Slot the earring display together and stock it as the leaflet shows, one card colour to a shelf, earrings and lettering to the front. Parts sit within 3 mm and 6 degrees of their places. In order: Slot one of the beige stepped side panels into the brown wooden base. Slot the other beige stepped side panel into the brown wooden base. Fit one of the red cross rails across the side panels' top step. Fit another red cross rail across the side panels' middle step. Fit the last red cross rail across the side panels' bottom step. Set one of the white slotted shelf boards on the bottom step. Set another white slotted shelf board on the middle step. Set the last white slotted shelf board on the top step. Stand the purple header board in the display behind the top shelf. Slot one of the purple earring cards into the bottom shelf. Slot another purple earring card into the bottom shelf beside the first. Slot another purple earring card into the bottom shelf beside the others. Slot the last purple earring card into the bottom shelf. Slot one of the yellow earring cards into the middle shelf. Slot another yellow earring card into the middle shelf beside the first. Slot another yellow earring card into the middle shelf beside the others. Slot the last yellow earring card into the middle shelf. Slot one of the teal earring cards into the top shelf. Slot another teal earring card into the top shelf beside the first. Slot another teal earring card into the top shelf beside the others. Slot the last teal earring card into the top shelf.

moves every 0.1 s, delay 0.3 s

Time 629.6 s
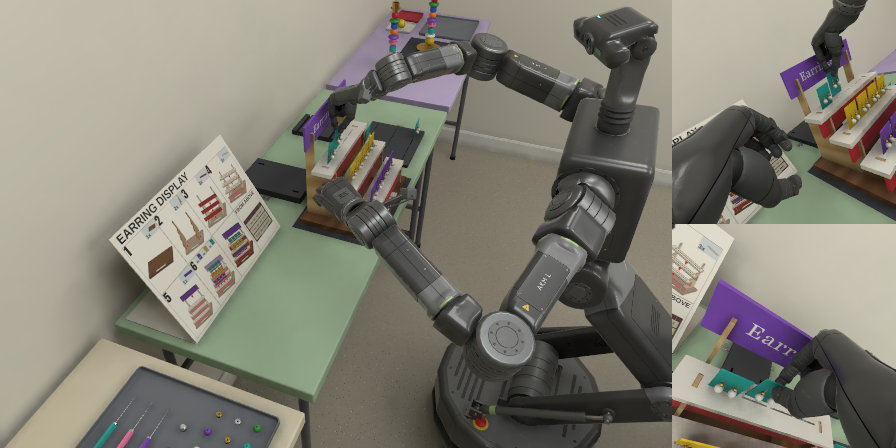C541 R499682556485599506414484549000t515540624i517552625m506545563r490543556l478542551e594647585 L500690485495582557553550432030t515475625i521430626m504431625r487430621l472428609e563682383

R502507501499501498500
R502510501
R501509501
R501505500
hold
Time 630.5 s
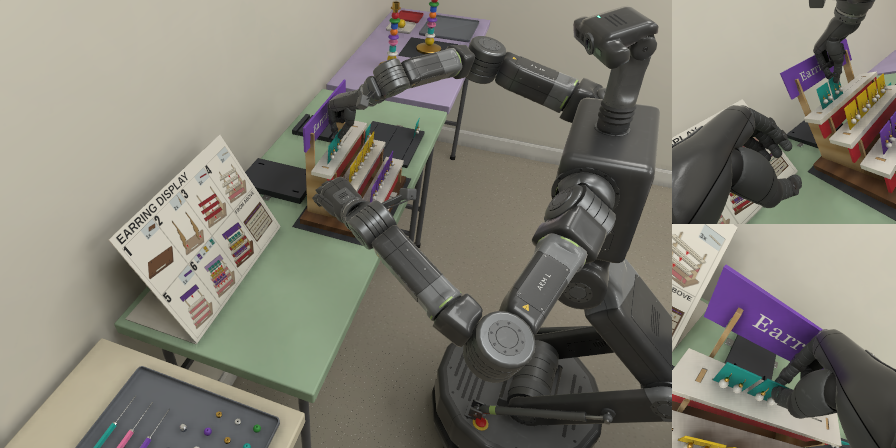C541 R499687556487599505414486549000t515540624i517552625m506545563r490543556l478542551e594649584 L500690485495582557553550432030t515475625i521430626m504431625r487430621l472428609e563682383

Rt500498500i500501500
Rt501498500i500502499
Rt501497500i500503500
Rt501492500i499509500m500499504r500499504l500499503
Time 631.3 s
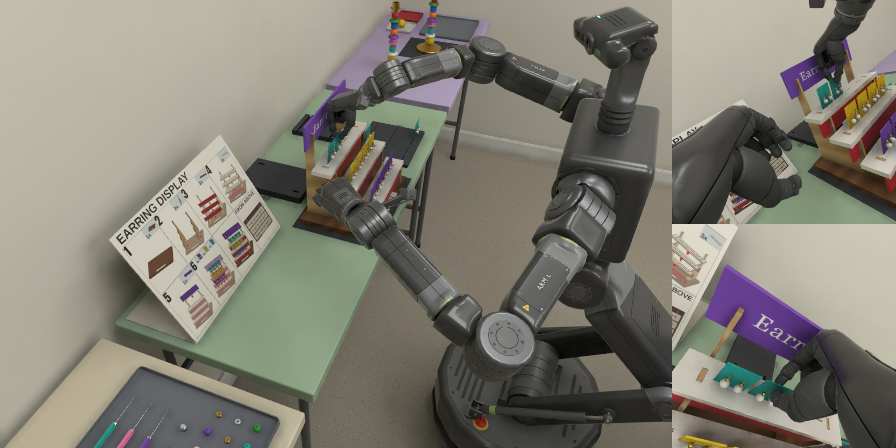C541 R499687555487599505414486549001t515535624i516557626m506545563r490542557l478541551e594649584 L500690485495582557553550432030t515475625i521430626m504431625r487430621l472428609e563682383

Rm500500502r500500504l500500502
R502491501m500500502
R502476502m500500502r500500502l501500501
R507465509m500500502r500500501l501500501
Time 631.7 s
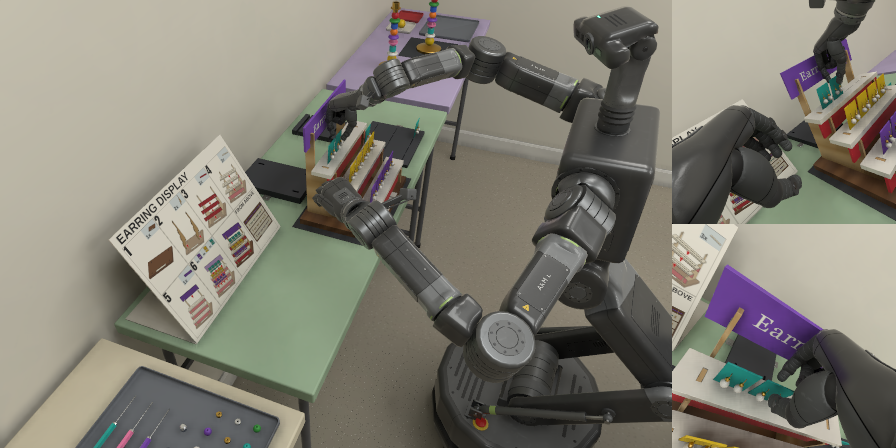C541 R499687555487599505414486549008t515530624i516563626m507544571r490540563l478540557e594649584 L500690485495582557553550432030t515475625i521430626m504431625r487430621l472428609e563682383

R517463521
R526475535
R532493544l500499501
R535508548500500500500
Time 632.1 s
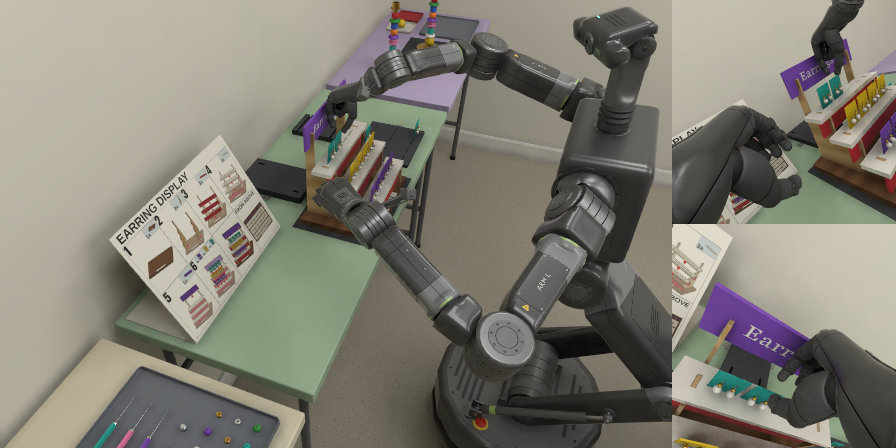C541 R500679556487599505414486549008t515530624i515563626m507544573r490540566l479540558e595645584 L500690485495582557553550432030t515475625i521430626m504431625r487430621l472428609e563682383

R535514548
R535514547
R536514547500500500500
R536515547
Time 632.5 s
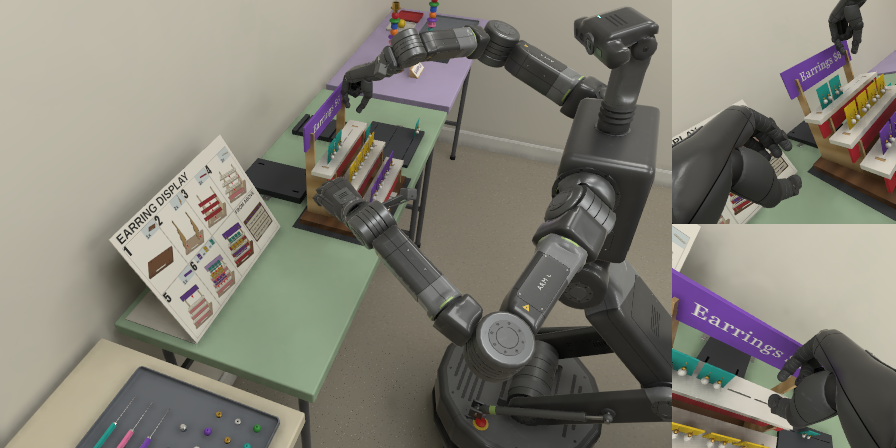C541 R511675572486599505414485549008t515530624i515563626m507544574r490540566l479539559e606644599 L500690485495582557553550432030t515475625i521430626m504431625r487430621l472428609e563682384

R536516547
R535517547500500500500
R535517546
R535519545501500501500
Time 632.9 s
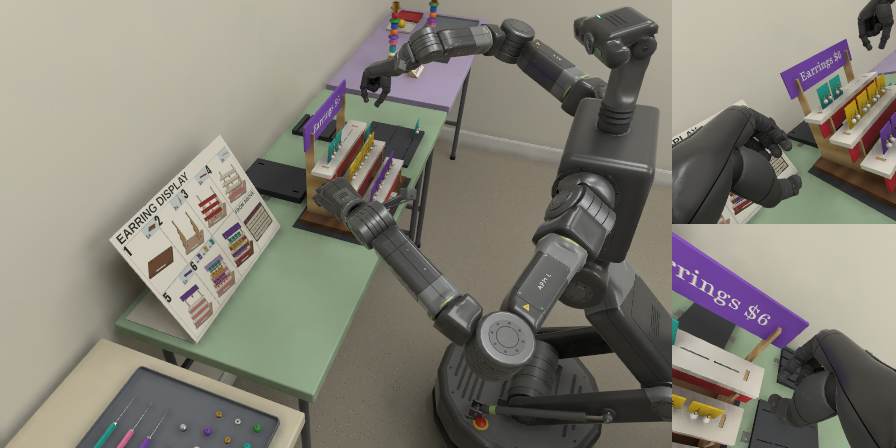C541 R524681591486599506414485549008t515530624i515563626m507544574r490540566l479539560e622649614 L500690485495582557553550432030t515475625i521430626m504431625r487430621l472428609e563682383

R536521544
R536523543
R536524543
R536526541500500501500
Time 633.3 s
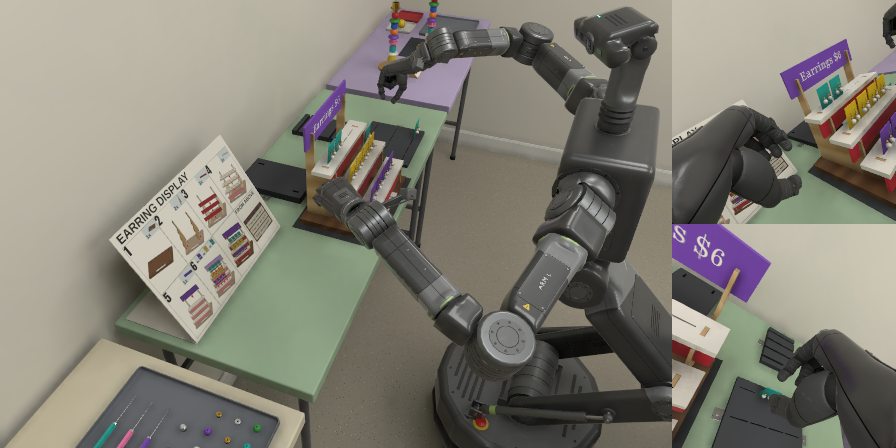C541 R538688609485599506414484549008t515530624i515563626m507544574r490540566l479539560e640655623 L500690485495582557553550432030t515475625i521430626m504431625r487430621l472428609e563682383

R537528540
R536530539
R533533537
R527539531501500501500
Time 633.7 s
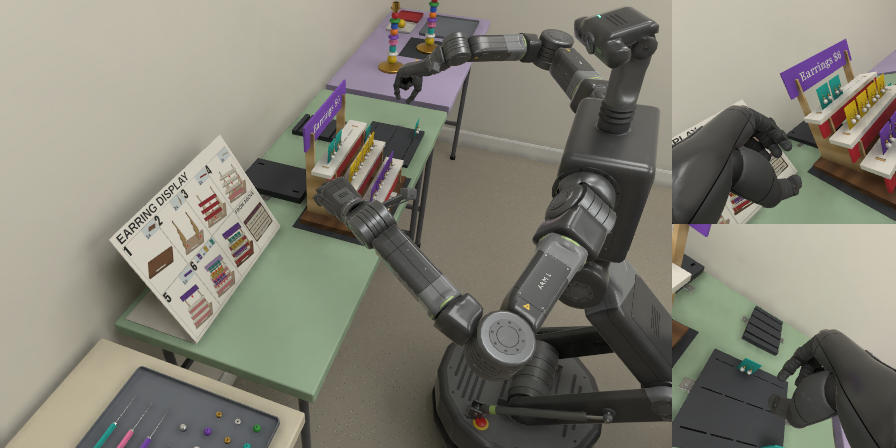C541 R551698626485599506414483549008t515530624i515563626m507544574r490540566l479539560e658661627 L500690485495582557553550432030t515475625i521430626m504431625r487430621l472428609e563682384

R520546523
R512546514
R505538507
R500526502e497504500
